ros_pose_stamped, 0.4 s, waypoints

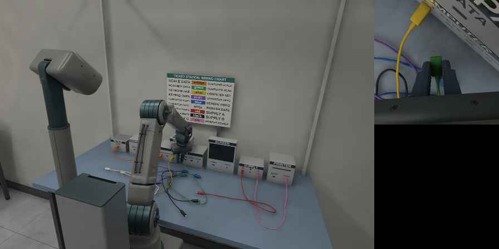R 603 58 60, 16 16 -97, 70 -72 0, 16. Base. Camera -502 -355 701, 89 30 -33, 33 -94 3
pose: {position: {x: 0.6029, y: 0.0583, z: 0.0599}, orientation: {x: -0.920, y: -0.375, z: -0.105, w: 0.042}}
gripper: {position: 0.0158}
base: {forward: 0.0000, left: 0.0000, turn_left: 0.000}

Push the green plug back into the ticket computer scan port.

pose: {position: {x: 0.5785, y: 0.0382, z: 0.2072}, orientation: {x: -0.961, y: -0.237, z: -0.137, w: 0.034}}
gripper: {position: 0.0000}
